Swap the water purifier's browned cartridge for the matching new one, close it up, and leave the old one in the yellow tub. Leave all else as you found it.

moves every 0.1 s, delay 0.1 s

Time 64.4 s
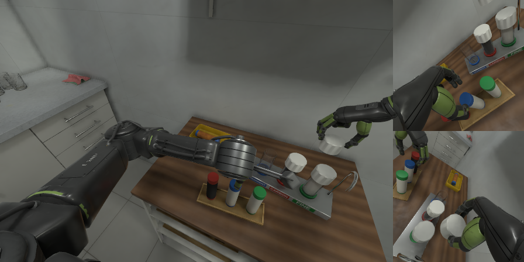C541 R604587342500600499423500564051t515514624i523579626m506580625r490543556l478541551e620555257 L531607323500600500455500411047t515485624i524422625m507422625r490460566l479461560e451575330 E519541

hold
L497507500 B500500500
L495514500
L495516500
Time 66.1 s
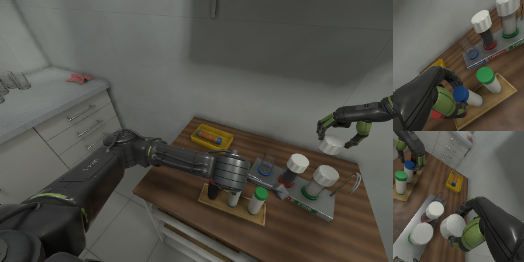C541 R604587342499600499423500564051t515514624i523579626m506580625r490543556l478541551e620555257 L530617323500600500455500411034t515479624i524430625m507430625r490460566l479461560e448581328 E519541

Lt500501500i500505500m499500500
Lt501490498i499504499m499504498r500500499l500500499
Lt502478494i498508497m499509496r500500497l500500497
Lt503469490i498512496m500513495l501500497
L499493499t503472491i498513496r500500497
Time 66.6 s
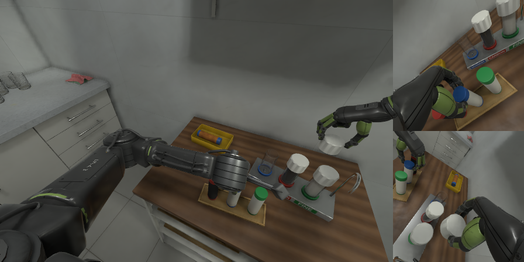C541 R604587342499600499423500564051t515514624i523579626m506580625r490543556l478541551e620555257 L530617323500600500455500411030t515477624i524431625m506432625r490460564l479461558e448581328 E519541

L499483499i498515496m500513495r500500497l501499497
L500470501
L503460503500501500500r500500497l500500498e509476507
L513456510500502500500r499500497l500500498
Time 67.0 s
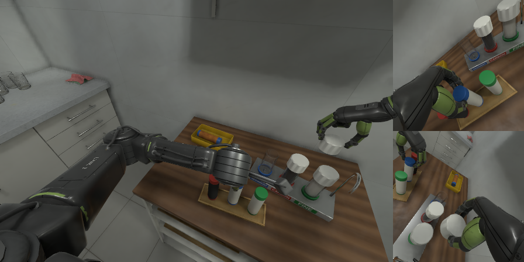C541 R604587342499600499423500564051t515514624i523579626m506580625r490543556l478541551e620555257 L531608324500600500455500411029t515476624i524431625m506432624r491460561l480460555e450575330 E519541

L525457521501504500500
L534460528500506500500
L538462531500507500500m500513496r500499498l500499498
L539464531501507500500
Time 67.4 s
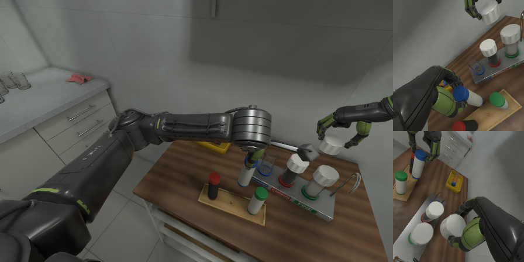C541 R604587342499600499423500564051t515514624i523579626m506580625r490543556l478541551e620555257 L543591333500600500449499414029t515476624i524431625m506432625r490460558l479460553e461564331 E519541

L539464532501506500500
L538466531501506499500
L536469529501506499500t502473491r500498499l500499499
L530478524501504499500e529477489
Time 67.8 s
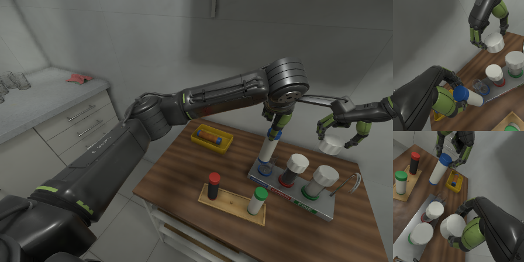C541 R604587342499600499423500564051t515514624i523579626m506580625r490543556l478541551e620555257 L560576347499600500441499419029t515476624i524431625m506432625r490459557l479459551e475553328 E519541

L521490518501502499500e518479492
L511498511501501499500e511489495
L504499505e503494498
Le502501499
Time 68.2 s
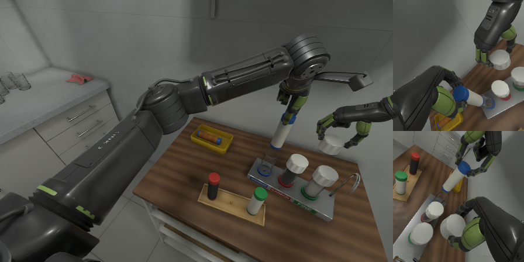C541 R604587342499600499423500564051t515514624i523579626m506580625r490543556l478541551e619555257 L568572353500600500438500421029t515476624i524431625m506432625r490457556l478459551e480547326 E519541

hold
hold
hold
hold
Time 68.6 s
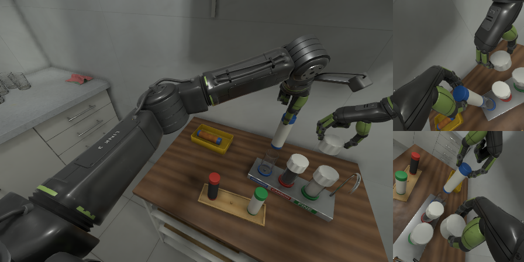C541 R604587342499600499423500564051t515514624i523579626m506580625r490543556l478541551e620555257 L569572354500600500438500421029t515476624i524431625m506432625r490457556l478459551e480547326 E519541

L498498499
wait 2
L498499499
hold
Rt501523496 L498500499
L499507500e499500500
L499516500501500500500e497502501
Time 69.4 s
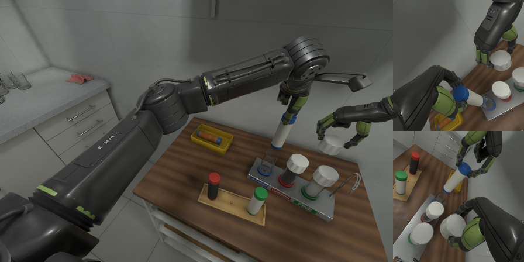C541 R604587342499600499423500564051t515514624i523579626m506580625r490543556l478541551e620555257 L568573353500600500438500421029t515476624i524431625m506432625r490457556l478459551e480547326 E519541

L499520500e497507501
L499521499e498511501
L499520499e498511501
L499518499e498511501
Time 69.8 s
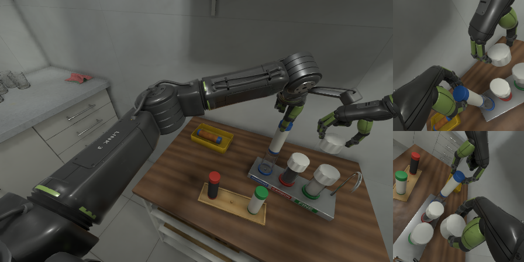C541 R604586342499600499423500564051t515514624i523579626m506580625r490543556l478541551e619554257 L569582354500600501438501421029t515476624i524431625m506432625r490457556l478459551e478550327 E519541

L498521499e498512501
L498527499e498516500
L498530499e497517500
L499530499
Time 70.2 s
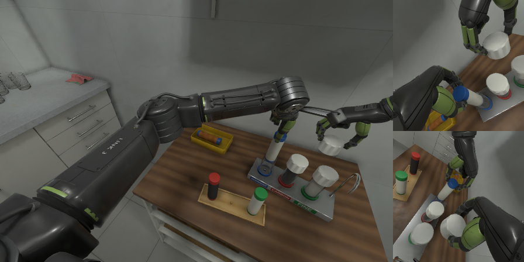C541 R604588342499600499423500564051t515514624i523579626m506580625r490543556l478541551e620555257 L569593354500600501438501421029t515476624i524431625m506432625r490457556l478459551e477556327 E519541

L498534498
L499528499
L499522499500500499500
L499514499
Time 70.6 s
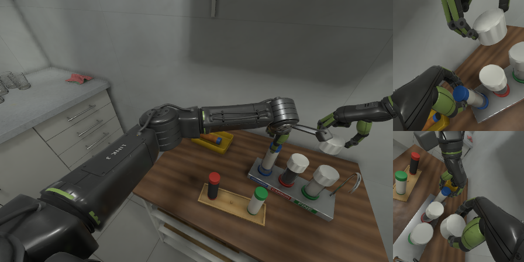C541 R604587342499600499423500564051t515514624i523579626m506580625r490543556l478541551e620554257 L569607354500600501438501421029t515476624i524431625m506432625r490457556l478459551e476563327 E519541

L498510499t501473492m500514495
L498509499
hold
hold
